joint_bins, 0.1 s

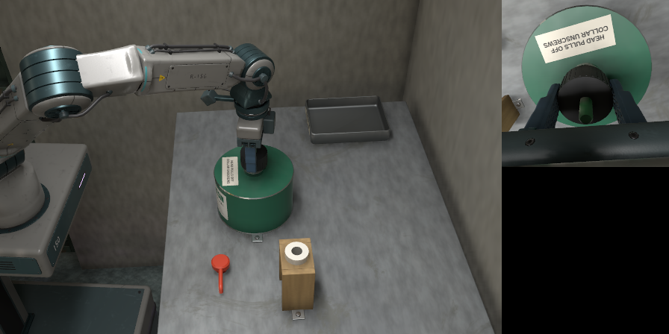R joints 33 44 62 90 -40 71 -140, 597 60 155, -1 0 -100, 6 100 0, 54. Torso joints 437. Camera 687 -873 993, -8 73 -68, 100 7 -3

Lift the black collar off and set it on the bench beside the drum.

128 125 130 123 131 134 125 103 128
